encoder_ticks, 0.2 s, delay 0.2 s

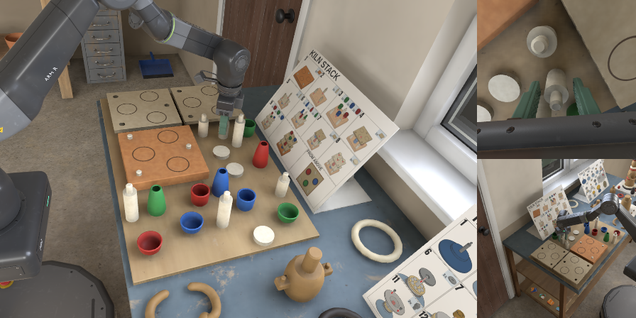R joints -29 59 59 0 62 51, 653 249 55, 0 0 -100, 38 93 0, 45. Torso joints 445. Base. Camera 386 -615 724, 27 70 -66, 96 -25 13
1723,2716,2718,2049,2756,2625,45,445,0,0,2048

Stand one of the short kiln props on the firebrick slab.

1723,2717,2717,2049,2757,2625,20,445,0,0,2048
